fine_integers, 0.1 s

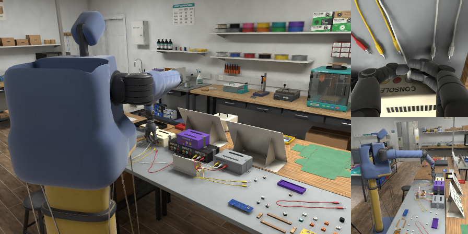R 916 -31 29, 3 -2 -100, 62 79 1, 0, tips 0 -13 158, 15 4 160, -15 13 160. Base. Camera -1071 -642 890, 93 19 -30, 20 -98 -1
91573,-3112,2911,10153,29394,-81,0,0,-1280,15822,1517,380,15971,-1517,1311,16020,0,0,0

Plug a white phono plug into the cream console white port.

91697,-3384,2869,10290,29398,-52,38,0,262,14764,1517,-886,15126,-1517,-110,15241,-7,4,-1
